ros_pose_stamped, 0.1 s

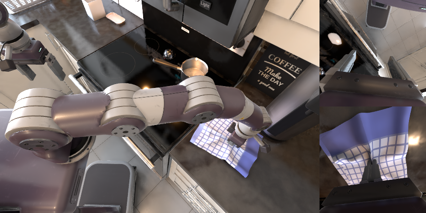R 161 -724 924, 2 0 -100, -77 64 -1, 2. L 284 -34 1199, 0 0 -100, 0 100 0, 94. Camera -85 -432 1617, 52 3 -86, 2 -100 -2
right_pose: {position: {x: 0.1605, y: -0.7242, z: 0.9245}, orientation: {x: -0.423, y: 0.906, z: -0.002, w: 0.007}}
right_gripper: {position: 0.0021}
left_pose: {position: {x: 0.2841, y: -0.0343, z: 1.1990}, orientation: {x: 0.000, y: -1.000, z: -0.001, w: 0.000}}
left_gripper: {position: 0.0940}

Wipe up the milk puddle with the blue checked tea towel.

right_pose: {position: {x: 0.1598, y: -0.7237, z: 0.9351}, orientation: {x: -0.423, y: 0.906, z: -0.002, w: 0.008}}
right_gripper: {position: 0.0000}
left_pose: {position: {x: 0.2841, y: -0.0344, z: 1.1991}, orientation: {x: 0.000, y: -1.000, z: -0.001, w: 0.000}}
